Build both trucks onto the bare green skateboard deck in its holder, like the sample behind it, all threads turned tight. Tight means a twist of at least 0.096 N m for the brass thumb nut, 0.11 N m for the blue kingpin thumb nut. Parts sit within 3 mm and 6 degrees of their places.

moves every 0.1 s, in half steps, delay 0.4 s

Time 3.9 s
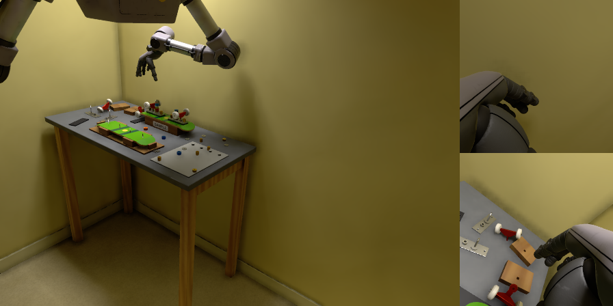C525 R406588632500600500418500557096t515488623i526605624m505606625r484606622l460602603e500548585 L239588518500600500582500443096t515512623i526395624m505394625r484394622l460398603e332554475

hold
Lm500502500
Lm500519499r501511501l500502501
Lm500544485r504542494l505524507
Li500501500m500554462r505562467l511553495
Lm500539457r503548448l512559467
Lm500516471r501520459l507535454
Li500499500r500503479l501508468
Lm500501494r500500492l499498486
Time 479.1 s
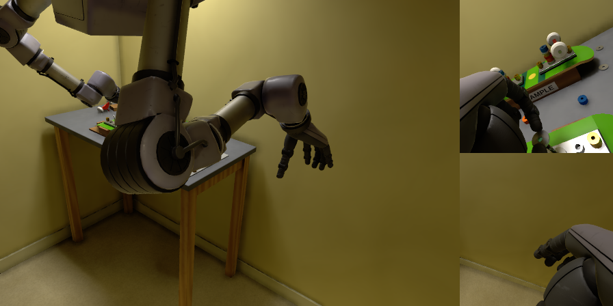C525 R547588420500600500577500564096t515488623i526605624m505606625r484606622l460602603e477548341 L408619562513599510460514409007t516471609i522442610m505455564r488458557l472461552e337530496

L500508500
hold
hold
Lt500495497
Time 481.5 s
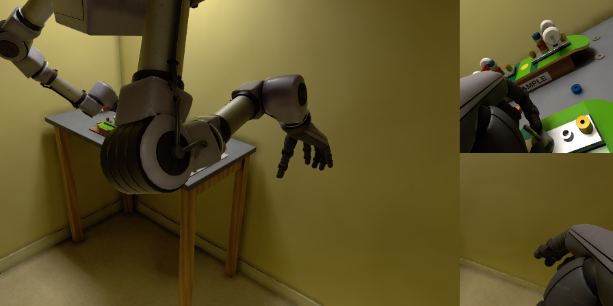C525 R547588420500600500577500564096t515488623i526605624m505606625r484606622l460602603e477548341 L408629563514598510461515409007t516470608i522442610m505455564r488458557l472461552e343539492

hold
hold
L497500500
L496500498
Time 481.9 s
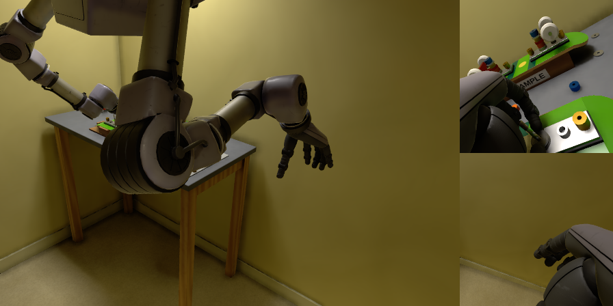C525 R547588420500600500577500564096t515488623i526605624m505606625r484606622l460602603e477548341 L408631563514598510461515409007t515470608i522442610m505455564r488458557l472461552e344540491

L498500497
L498500497
L498500497
L498500497
hold
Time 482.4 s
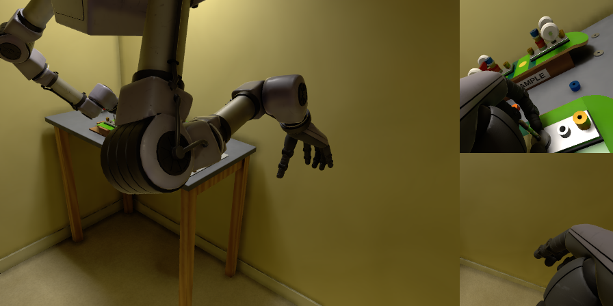C525 R547588420500600500577500564096t515488623i526605624m505606625r484606622l460602603e477548341 L408631562514598510461515409007t516470608i522442610m505455564r488458557l472461552e344540492

hold
Lt501496500i500506496
hold
hold
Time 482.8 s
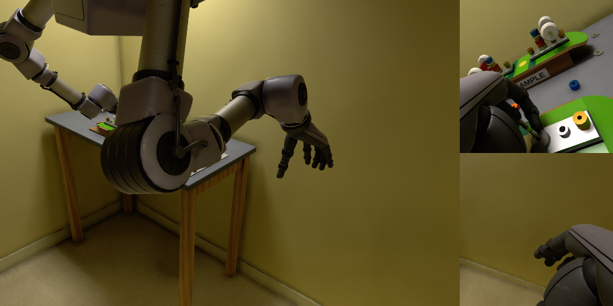C525 R547588420500600500577500564096t515488623i526605624m505606625r484606622l460602603e477548341 L408631562514598510461515409007t516470608i522442610m505455564r488458557l472461552e344540491

L500504500
L500506500
hold
L500502500
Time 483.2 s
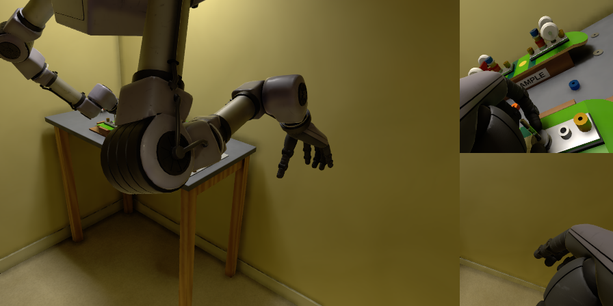C525 R547588420500600500577500564096t515488623i526605624m505606625r484606622l460602603e477548341 L408631562514598510461515409007t516470609i522442610m505455564r488458557l472461552e344539491

hold
hold
Lt500498499i500503498
Lt500500501i500501500
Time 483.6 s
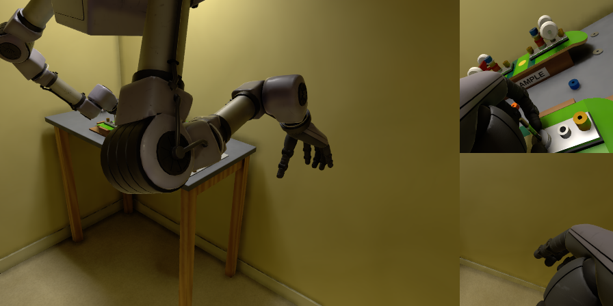C525 R547588420500600500577500564096t515488623i526605624m505606625r484606622l460602603e477548341 L408632562514598510461515409007t516470609i522442610m505455564r488458557l472461552e344540491

Lt500501500i500499500
hold
Lt500502500i500498500
Lt500502500i500498500
Lt500505500i501493500m500501505r500501504l500501503
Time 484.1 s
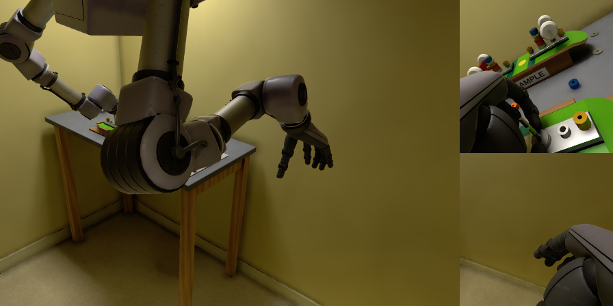C525 R547588420500600500577500564096t515488623i526605624m505606625r484606622l460602603e477548341 L408632562514599510461515409007t516470609i522441610m505455564r488458557l472461552e344540491

Lt500507500i501491499m500500506r500501505l500501505
Lt500504500m500500506r500501506l500501505
Li500497500m500501505r500501505l500501504
L500486500t500499500
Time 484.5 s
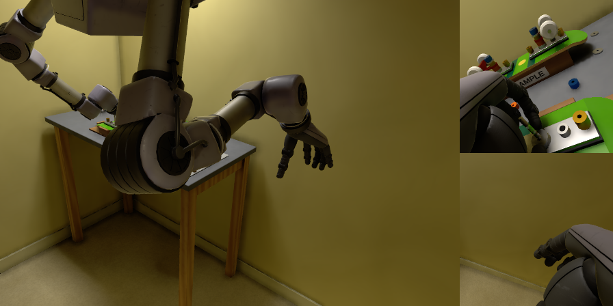C525 R547588420500600500577500564096t515488623i526605624m505606625r484606622l460602603e477548341 L408632562514599510461515409010t516472609i522440610m505455564r488458557l472461552e344540491

L500460503
L498430501m500500501r500500501
L498408501
L518420497498504501500
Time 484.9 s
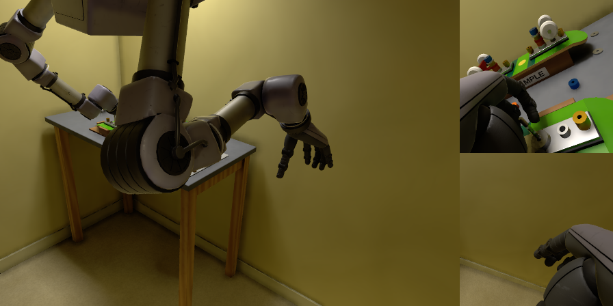C525 R547588420500600500577500564096t515488623i526605624m505606625r484606622l460602603e477548341 L408632562514598510461515409019t516477609i523431609m505456572r489459564l473462558e344540491

L553454494498512504500
L579494487497520507500
L590520482497524507500
L593532485496526508500
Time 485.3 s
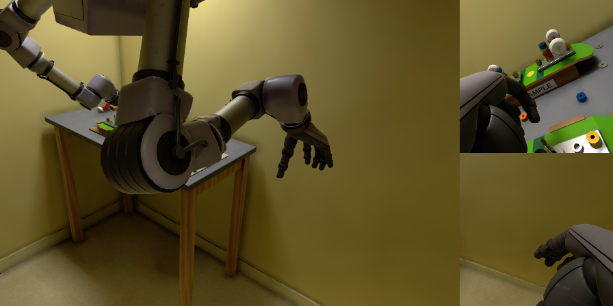C525 R547588419500600500577500564096t515488623i526605624m505606625r484606622l460602603e477548341 L408620562514599510461515409018t516476608i523431610m505457574r489460566l473463559e337529497

L595538485496526508500
L602538484497528510500
L600538482497528510500
L600538482497528510500
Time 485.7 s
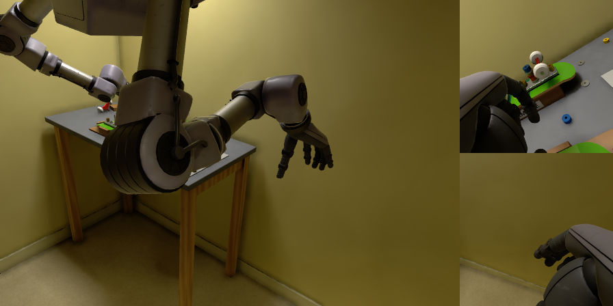C525 R547588419500600500577500564096t515488623i526605624m505606625r484606622l460602603e477548341 L421615560512599506450511414018t516476608i523431610m505457574r489460566l473463559e342538492

L600538485500528510500
L593536485499526508500
L577530487500520507500
L551520493499514506500
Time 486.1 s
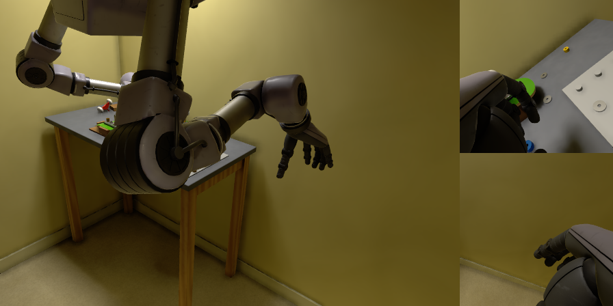C525 R547588419500600500577500563096t515488623i526605624m505606625r484606622l460602603e477548341 L441623556507600502435506425018t516476608i523431610m505457574r489460566l473463559e364557483

L524510495500508503500
hold
hold
hold
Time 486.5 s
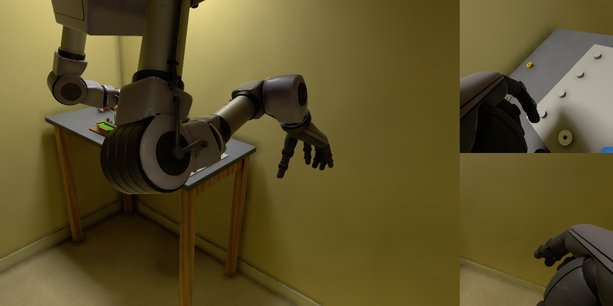C525 R547588420500600500577500564096t515488623i526605624m505606625r484606622l460602603e477548341 L461631553501600500422501438018t516476608i523431610m505457574r489460566l473463559e389567480

L500520500
L500540500
L502548499
L500540500
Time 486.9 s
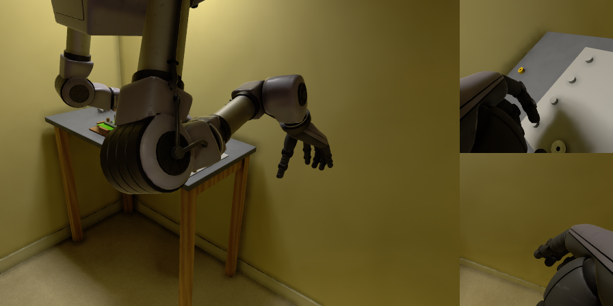C525 R547588419500600500577500564096t515488623i526605624m505606625r484606622l460602603e477548341 L462632552500600500420500440018t516476608i523431610m505457574r489460566l473463559e390567480

L500532500
L500524500
L500512500
hold
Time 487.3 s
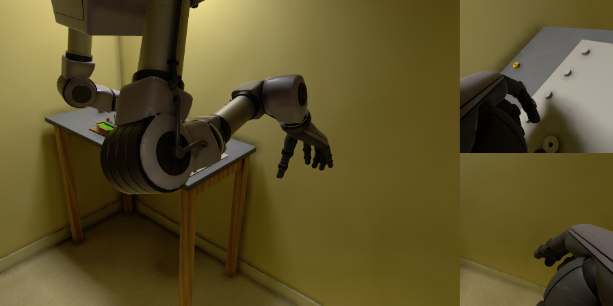C525 R547588419500600500577500564096t515488623i526605624m505606625r484606622l460602603e477548341 L462638552500600500420500440018t516476608i523431610m505457574r489460566l473463559e392567480

hold
Lt500497500i500504500
Lt500495500i500505500
Li500505500
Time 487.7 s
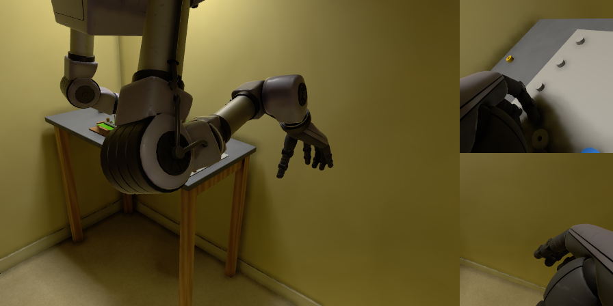C525 R547588419500600500577500564096t515488623i526605624m505606625r484606622l460602603e477548341 L463643552500600500420500440018t516476608i523431610m505457574r489460566l473463559e393568481

Li500505500
Li500505500
Lt499498500i499505500
Lt499497500i499505500
Lt500496500i500505500
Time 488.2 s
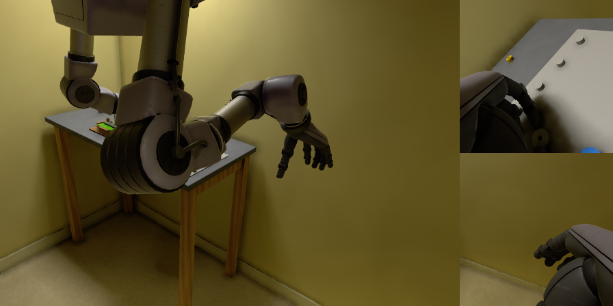C525 R547588420500600500577500564096t515488623i526605624m505606625r484606622l460602603e477548341 L462643552500600500420500440011t516472609i522436610m505457574r489460566l473463559e393568481

Lt500500499i500501499
L500502500t501497498i500503497m500500499r500500499l500500499
Lt501496498i500504497m500500497r500500497l500500497
L500502500t501494498i500505498
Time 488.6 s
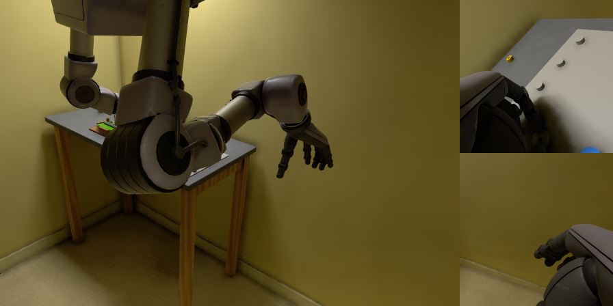C525 R547588420500600500577500564096t515488623i526605624m505606625r484606622l460602603e477548341 L462643552500600500420500440006t515470609i522442610m505457574r489460566l473463559e393568481

L500504500m500500497r500500497l500500497
Lt501495498m500500497r500500497
Lm500500497l500500498
Lm500500497r500500497l500499498
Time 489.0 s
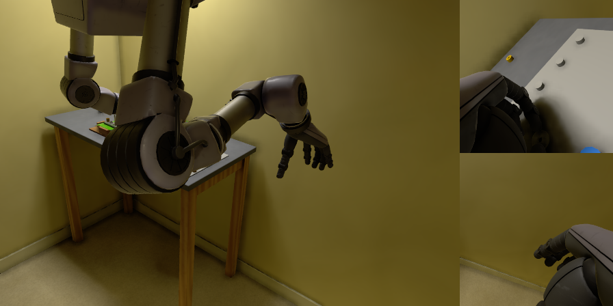C525 R547588420500600500577500564096t515488623i526605624m505606625r484606622l460602603e477548341 L462643552500600500420500440006t515471609i522442609m505457573r489460565l473463558e393568481

hold
Lm500500497r500499498l500499499
hold
hold
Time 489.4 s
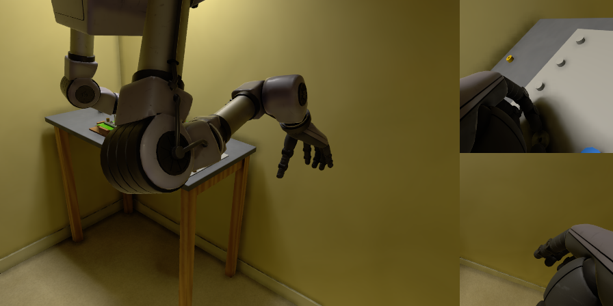C525 R547588420500600500577500564096t515488623i526605624m505606625r484606622l460602603e477548341 L463643553500600500420500440006t515471608i522442610m505457569r489460561l473463555e393568481

L500494500m500499499r500499499l500499499
L497484500
L492466503500504500500
L481450508500514500500
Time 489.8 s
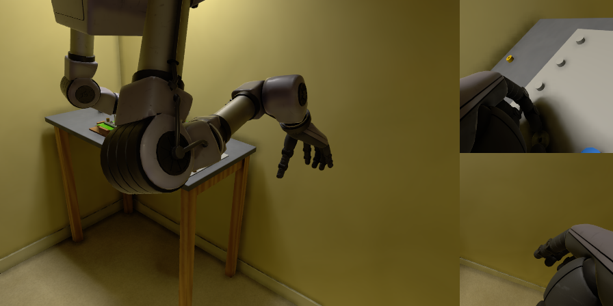C525 R547588420500600500577500564096t515488623i526605624m505606625r484606622l460602603e477548341 L463643553500600500420500440006t515471608i522442610m505457565r488459558l473461553e393568481

L457446519500532500500
L432452525500548500500
L417462528500558500500
L412466529500562500500
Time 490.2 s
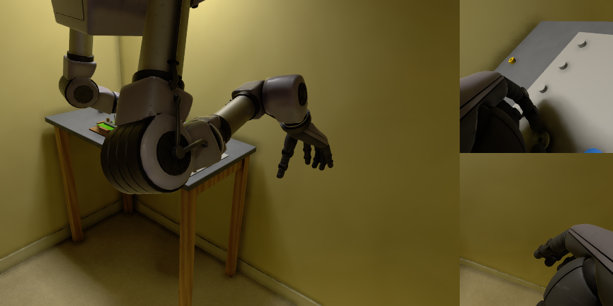C525 R547588419500600500577500564096t515488623i526605624m505606625r484606622l460602603e477548341 L461639553500600500419500441007t515471608i522442610m505456564r488458557l472460552e389567482

L412468529497562500500
L411468530497562500500
L411470530497562500500
L411470530500562500500
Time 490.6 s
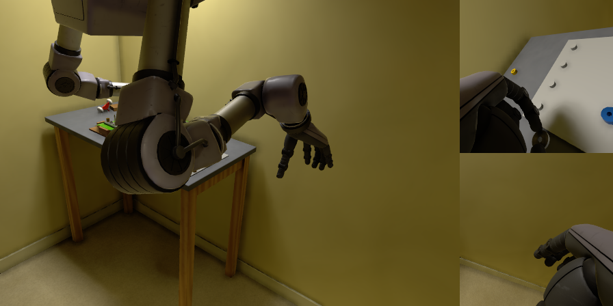C525 R547588420500600500577500564096t515488623i526605624m505606625r484606622l460602603e477548341 L448630557500600501404500472007t515471608i522442610m505456564r488458557l472460552e367557500

L412470532500564500500
L410468533498564501500
L413468530497562500500
L412468532497562500500
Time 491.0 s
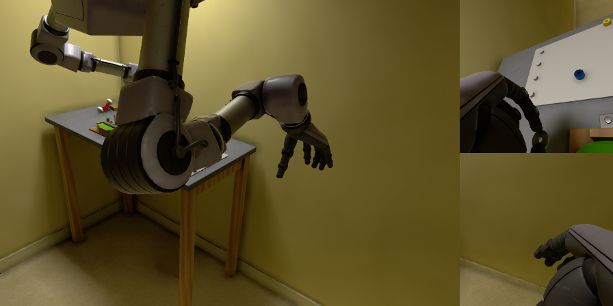C525 R547588420500600500577500564096t515488623i526605624m505606625r484606622l460602603e477548341 L432624562500600500400500509007t515471608i522442610m505456564r488458557l472460552e355542517

L410468533500564500500
L410468533500564500500
L411470530498562501500
L411476530498562501500
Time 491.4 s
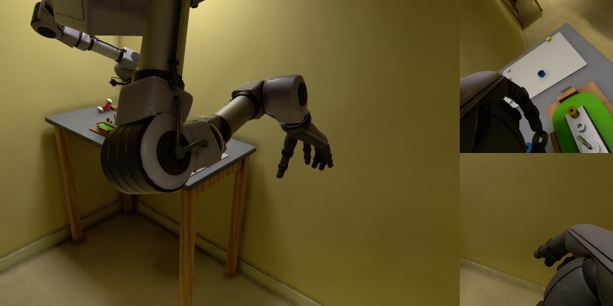C525 R547588420500600500577500564096t515488623i526605624m505606625r484606622l460602603e477548341 L412617569500600500417500556007t515471608i522442610m505456564r488458557l472460552e351522535

L419502528500556503500
L433532524501546502500
L461554511498528501500
L484558504
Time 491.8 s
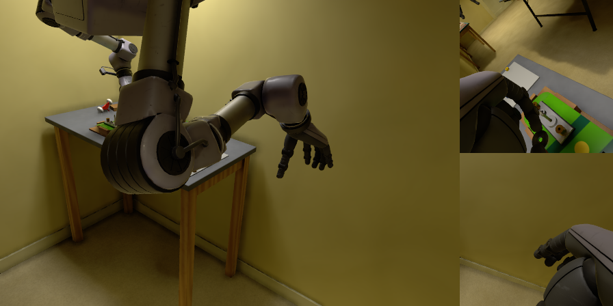C525 R547588420500600500577500564096t515488623i526605624m505606625r484606622l460602603e477548341 L394611575501600500449500586007t515471608i522442610m505456564r488458557l472460552e353517540

L498540501
L500518500
hold
hold
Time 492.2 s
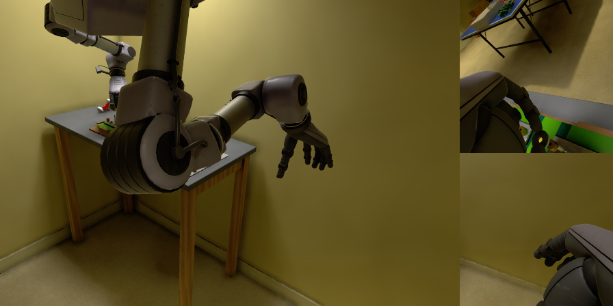C525 R547588419500600500577500564096t515488623i526605624m505606625r484606622l460602603e477548341 L383615579501600500473500596007t515471608i522442610m505456564r488458557l472460552e358527538

hold
L498500497501500502500
L496502498
L496504498
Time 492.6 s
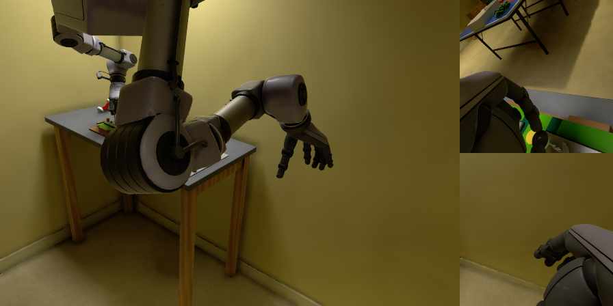C525 R547588420500600500577500564096t515488623i526605624m505606625r484606622l460602603e477548341 L383621579500600499474501597007t515471608i522442610m505456564r488458557l472460552e362533537

L500504500
L500506500
L500508500
L500508500
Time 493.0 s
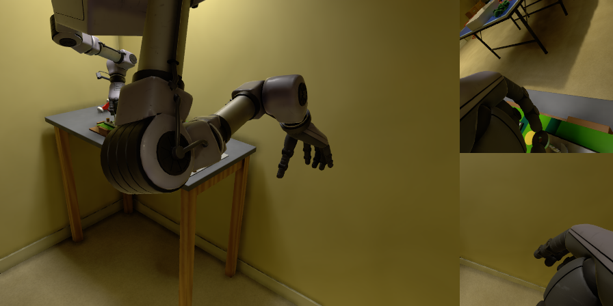C525 R547588420500600500577500564096t515488623i526605624m505606625r484606622l460602603e477548341 L383621579499600500474500597007t515471608i522442610m505456564r488458557l472460552e362533537

L500508500
hold
L500502500
hold
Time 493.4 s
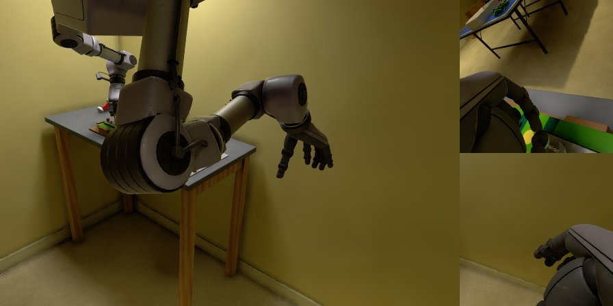C525 R547588420500600500577500564096t515488623i526605624m505606625r484606622l460602603e477548341 L383622579499600500474500597007t515471608i522442610m505456564r488458557l472460552e363534537

hold
L500502500
L500506500
L500510500
L500512500
L499512498
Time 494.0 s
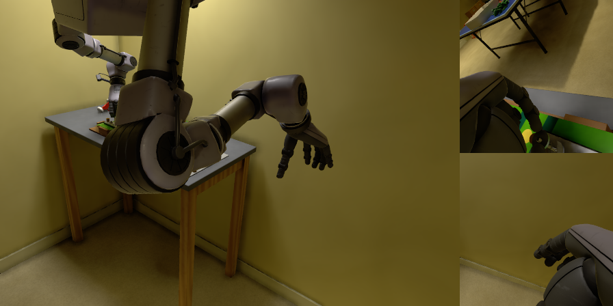C525 R547588420500600500577500564096t515488623i526605624m505606625r484606622l460602603e477548341 L383623579499600500474500597007t515471608i522442610m505456564r488458557l472460552e364535536

L500512500
L500512500
L500512500
L499512498
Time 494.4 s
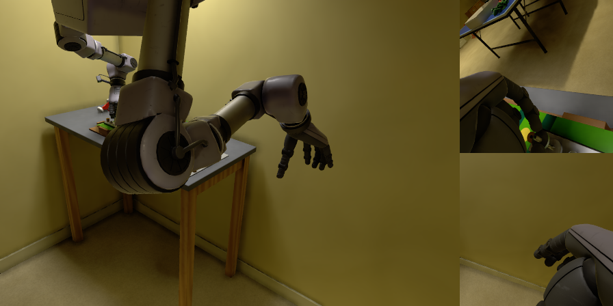C525 R547588420500600500577500564096t515488623i526605624m505606625r484606622l460602603e477548341 L383625579499600500474500597007t515471608i522442610m505456564r488458557l472460552e365536536

L500510500
L498510501
L498512501
L499512498
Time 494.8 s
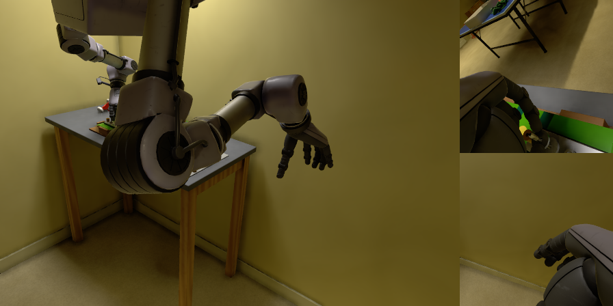C525 R547588420500600500577500564096t515488623i526605624m505606625r484606622l460602603e477548341 L383627579499600500474500597007t515471608i522442610m505456564r488458557l472460552e368538536

L499512498
L500510500
L500512500
L500508500
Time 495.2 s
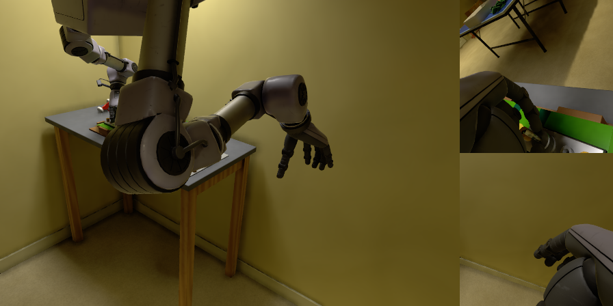C525 R547588420500600500577500564096t515488623i526605624m505606625r484606622l460602603e477548341 L383629579500600500474500597007t515471608i522442610m505456564r488458557l472460552e370540536

hold
hold
Lt502496499i500504498
Lt501499500i500501500
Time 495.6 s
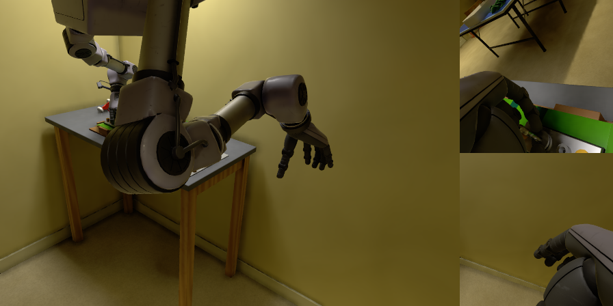C525 R547588420500600500577500564096t515488623i526605624m505606625r484606622l460602603e477548341 L383632579499600500474500597007t515471608i522443610m505456564r488458557l472460552e373541536

Lt500501500i500499500
hold
Lt500501500i500498500
L500502500t500502500
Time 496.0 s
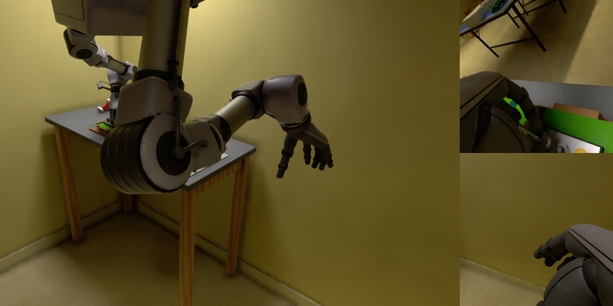C525 R547588420500600500577500564096t515488623i526605624m505606625r484606622l460602603e477548341 L383632579499600500474500597007t515471609i522443610m505456564r488458557l472460552e373542536

Lt500503500i501496500m500500502r500501501l500500501
L500500500t500505500i501492500m500501505r500501505l500501504
Lt500503500m500501507r500501505l500501505
Lt500501500m500500506r500501505l500501504
L500496500t500498500m500500504r500501504l500501503
L500474500l500501502
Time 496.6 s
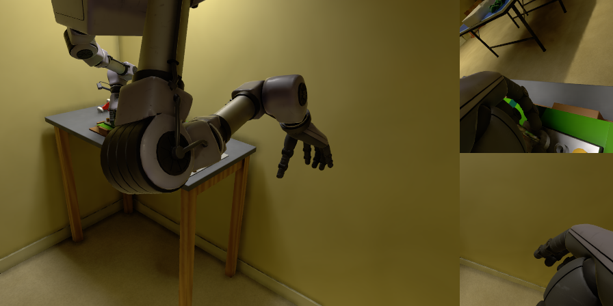C525 R547588420500600500577500564096t515488623i526605624m505606625r484606622l460602603e477548341 L383632579499600500474500597010t515473609i522440610m505456565r488458558l472460552e373542536

L498446501501500502500m500500502r500500502
L497414502l500500501
L503400500500496500500
L518416504499476498500
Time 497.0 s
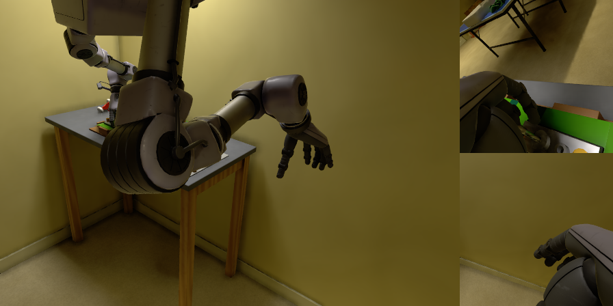C525 R547588419500600500577500564096t515488623i526605624m505606625r484606622l460602603e477548341 L383632579499600500474500597016t515475609i523433610m505456572r489460564l473462558e373542536

L534452510499454496500
L546482516498440494500
L546494519499436496500
L550500521501432494500
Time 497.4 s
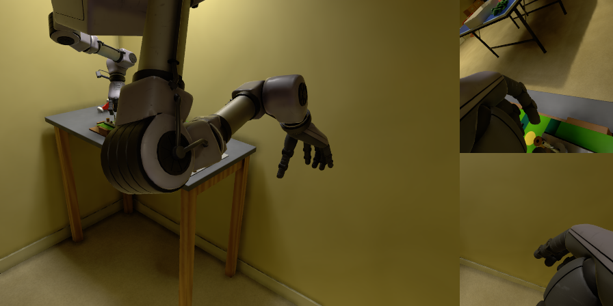C525 R547588419500600500577500564096t515488623i526605624m505606625r484606622l460602603e477548341 L382617579498600501474498596014t515474609i523433610m505457574r489460566l473462559e358528538

L548500519502432496500
L548502519502432496500
L547502518503434498500
L548502519503432498500
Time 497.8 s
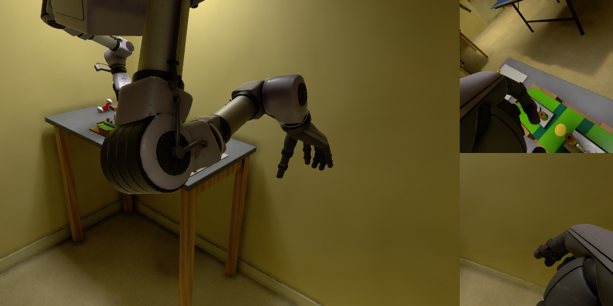C525 R547588419500600500577500564096t515488623i526605624m505606625r484606622l460602603e477548341 L391611581500600500441500581014t515474609i523433610m505456574r489460566l473462560e354519541

L548502519505432496500
L547502520505434496500
L546502519504436499500
L543502518504440499500
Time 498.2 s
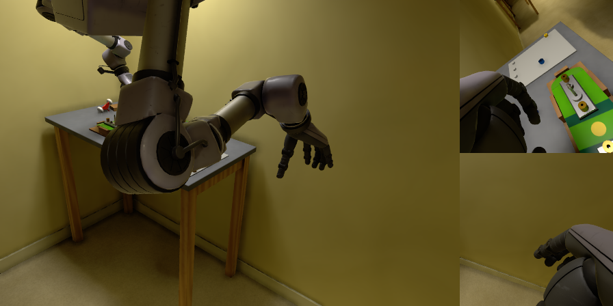C525 R547588420500600500577500564096t515488623i526605624m505606625r484606622l460602603e477548341 L402611586501600502408500539014t515474609i523433610m505456574r489460566l473462560e351511542

L539502514503448498500
L526500508503468498500
L514500505
L502500503
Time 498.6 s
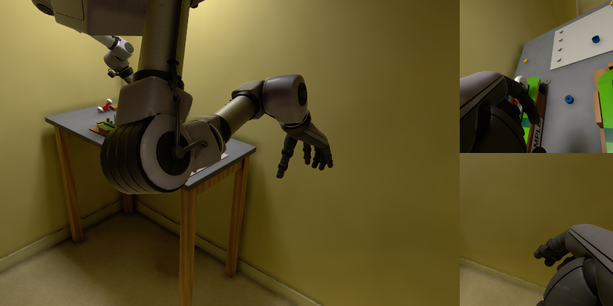C525 R547588420500600500577500564096t515488623i526605624m505606625r484606622l460602603e477548341 L410611589500600504400500500014t515474609i523433610m505456574r489460566l473462560e349509541

L500500500502500499500
hold
hold
hold
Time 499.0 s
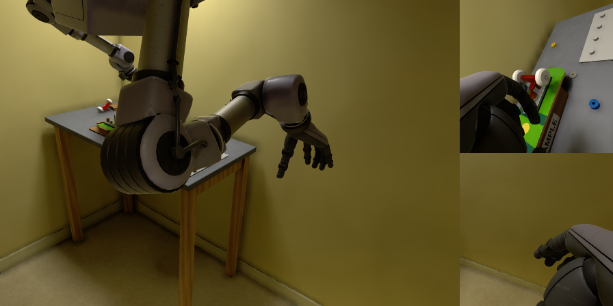C525 R547588420500600500577500564096t515488623i526605624m505606625r484606622l460602603e477548341 L415611591499600506403501476014t515474608i523433610m505456574r489460566l473462560e348515536

B503507500
B508521500
B513537501
B517548501
B519554501
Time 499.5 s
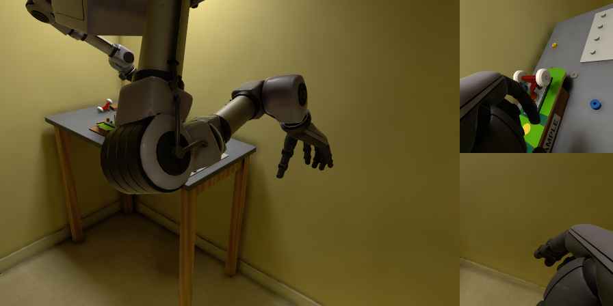C525 R547588420500600500577500564096t515488623i526605624m505606625r484606622l460602603e477548341 L415611591500600506403501476014t515474608i523433610m505456574r489460566l473462560e347515536

B519553501
B516544501
L500502497 B512532501
B506516500
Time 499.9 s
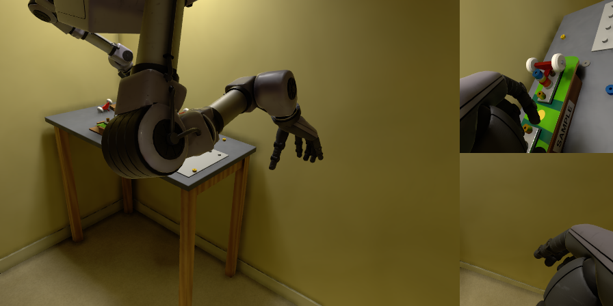C525 R542588435500600500577500564096t515488623i526605624m505606625r484606622l460602603e471548359 L410612606500600506403501475014t515474609i523433610m505456574r489460566l473462560e341515554

hold
hold
hold
hold
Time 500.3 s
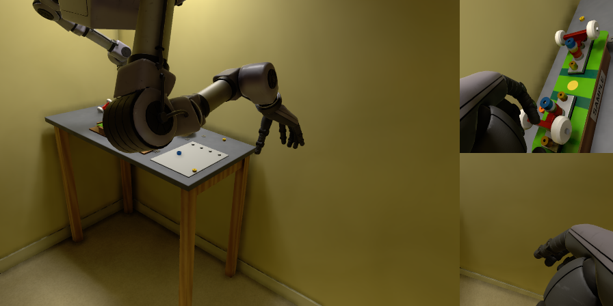C525 R536588452500600500577500564096t515488623i526605624m505606625r484606622l460602603e466548374 L403611624500600506403501475014t515474609i523433610m505456574r489460566l473462560e336515568

hold
L511500505500484500500
L524498510501466502500
L538498512503452500500
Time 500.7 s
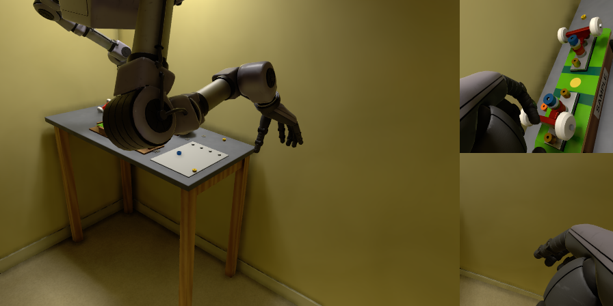C525 R536588452500600500577500564096t515488623i526605624m505606625r484606622l460602603e466548373 L403611623500600506403501475014t515474608i523433610m505456574r489460566l473462560e336515568

L546496516504442499500
L550496521506434501500
L551496523506432501500
L553496523506430501500
